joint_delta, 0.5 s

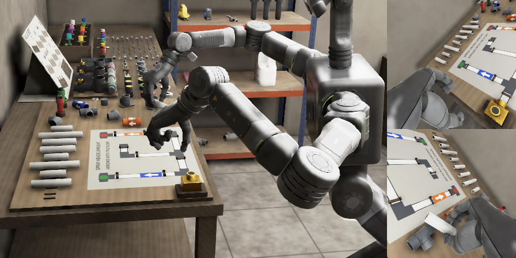R joints 112 54 -104 85 107 -53 -14, 586 -264 953, 1 -1 -100, 75 66 0, 15, tips 16 32 124, 24 62 125, 6 62 124, -10 43 56, -22 41 51. L joints 89 69 -57 112 87 -79 31, 476 274 1034, -4 -16 -99, -97 26 0, 47, tips 15 -16 124, 24 -78 126, 6 -78 125, -10 -40 66, -22 -39 60. Torso joints 224. Base. Camera 347 1459 1571, 6 -92 -38, -100 -7 2

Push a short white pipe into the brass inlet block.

R564410429685279549950485t502521492i498488496m500491496r500500500l500500500 L317650479553675708254493t500498500i500503500m500503500r500499500l501500500 T498 B500500500
